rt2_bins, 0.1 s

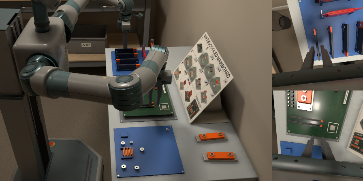R 553 -133 943, 0 0 -100, 99 11 0, 25. L 403 425 923, 0 0 -100, 10 -99 0, 23. Base. Camera 444 -1229 1863, 2 79 -61, 100 0 4

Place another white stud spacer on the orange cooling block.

0 138 112 122 128 128 128 206 128 128 128 128 128 128 209 128 128 128
